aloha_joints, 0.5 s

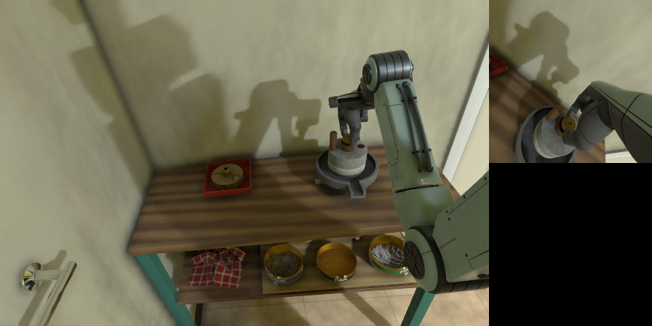R joints 49 11 117 0 -92 1, 440 -393 161, 0 0 -100, 64 -77 0, 16, tips 14 32 148, 22 80 150, 8 54 76, -14 52 68. Torso joints 723. Base. Camera 190 276 647, 55 -56 -62, -78 -61 -14
[0.864, 0.200, 2.048, -0.007, -1.598, 0.012, 0.14, 0.014, 0.032, 0.148, 0.022, 0.080, 0.150, 0.008, 0.054, 0.076, -0.014, 0.052, 0.068, 0.723, 0.000, 0.000, 0.000]

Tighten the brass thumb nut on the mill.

[0.865, 0.247, 2.102, -0.007, -1.701, 0.008, 0.29, 0.017, 0.020, 0.148, 0.020, 0.095, 0.150, 0.008, 0.053, 0.083, -0.013, 0.049, 0.076, 0.723, 0.000, 0.000, 0.000]
